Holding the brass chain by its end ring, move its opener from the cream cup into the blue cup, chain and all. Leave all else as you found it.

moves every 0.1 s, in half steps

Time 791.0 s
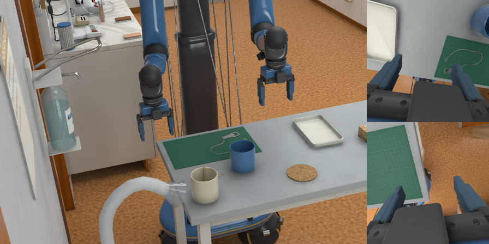C529 R459752683500600500404500472094e458706762 L564729690500600500404500472094e563695766

hold
B503503500
B509509500
B517517500
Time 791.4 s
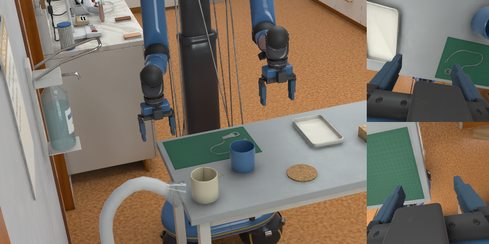C529 R461752681501600500404500472094e460706761 L566729689500600500404500472094e565695765

B522523500
B524525500
B523523500
B517517500
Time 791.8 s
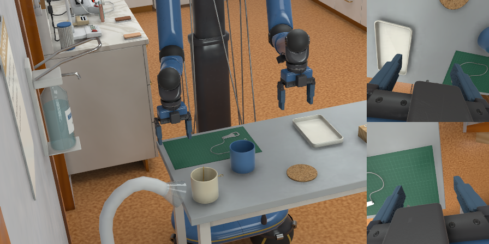C529 R476753673500600500404500472094e473706754 L582730681499600500404500472094e577695758

B508508500
R488498507
hold
hold
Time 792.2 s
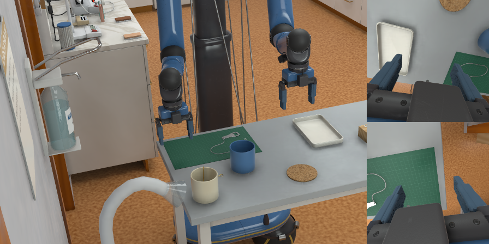C529 R475752674500600500404500472094e476706752 L580729681500600500404500472094e580695757

L503500499
hold
hold
hold
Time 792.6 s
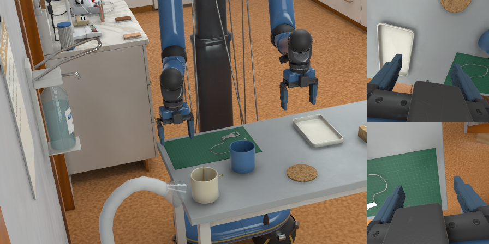C529 R477752673500600500404500472094e476706753 L582730680500600500404500472094e580695757

hold
hold
R501500498500504500460
R510500492500510500460
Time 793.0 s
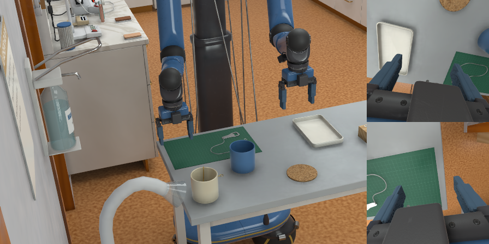C529 R476752673500600500403500474094e476706752 L581729681500600500404500472094e580695757

R518500484500520500460
R525500478500528500460
R530500474500534500460
R528502473500536500470
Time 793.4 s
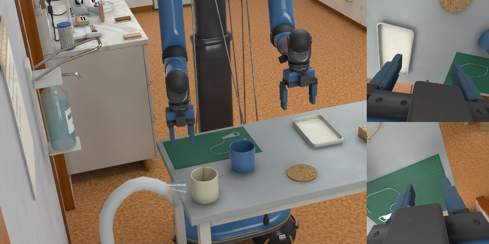C529 R482753668500600500400500497054e477705748 L582729681500600500404500472094e580695757

R528502473500536500500
R530500474500538500500
R531500473498538499500
R532500471498538499500
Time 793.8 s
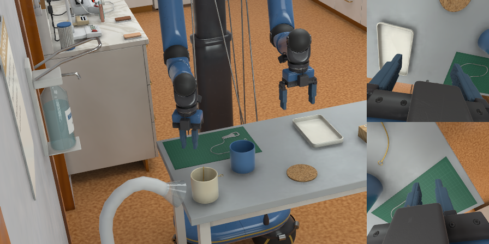C529 R489753662500600500403500526029e479702742 L581729681500600500404500472094e580695757

R531500473500536500500
R530500474500536500500
R529500471500538500500
R531502473500538500500
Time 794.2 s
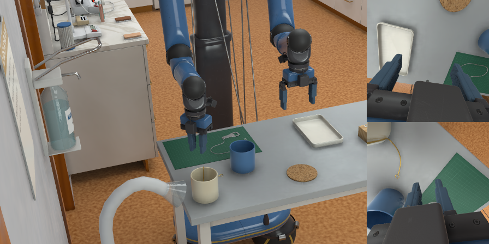C529 R496753655500600500415500552029e482699735 L581729681500600500404500472094e580695757

R530504474498536499500
R527504475498536499500
R527504475500538500500
R527508475500538500500
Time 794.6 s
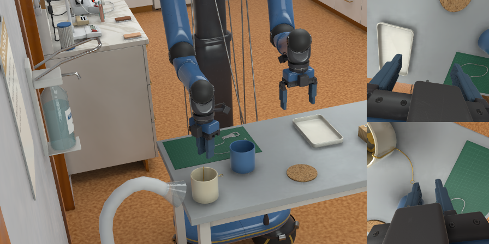C529 R502755650500600500433500575029e485696729 L581729681500600500404500472094e580695757

R526510476498536499500
R525512478498536499500
R522516481500534500500
R517516485500530500500
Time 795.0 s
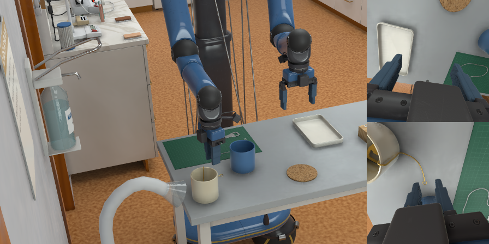C529 R507758645500600500456500590029e488691723 L581729681500600500404500472094e580695757

R512512489498522499500
R506510495498514499500
R502504497500506500500
hold
